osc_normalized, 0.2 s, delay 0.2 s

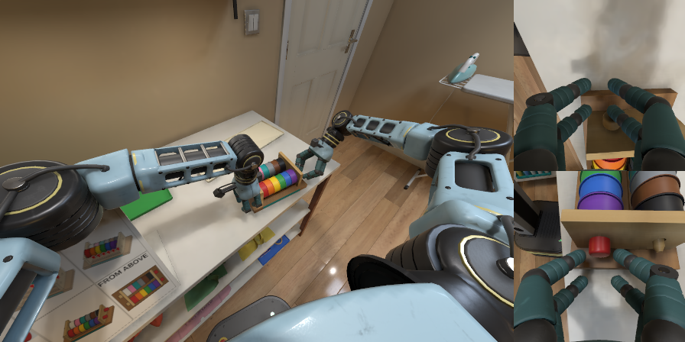R 454 -381 821, -7 65 -76, 99 11 0, 30, tips 18 -23 131, 19 23 131, -19 23 131, -19 -23 131. L 416 -131 833, 7 0 -100, 99 8 7, 18, tips 19 17 130, 19 -17 131, -19 -17 131, -19 18 131. Base. Camera 126 -36 1310, 62 -28 -74, -41 -91 0

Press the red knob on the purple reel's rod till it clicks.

[0.001, -0.004, -0.001, 0.000, 0.000, 0.000, 0.46, 0.000, 0.000, 0.000, 0.000, 0.000, 0.000, 0.000, 0.000, 0.000, 0.000, 0.000, 0.000, 0.000, 0.000, 0.000, 0.000, 0.000, 0.000, 0.68, 0.000, 0.000, 0.000, 0.000, 0.000, 0.000, 0.000, 0.000, 0.000, 0.000, 0.000, 0.000, 0.000, 0.000, 0.000]
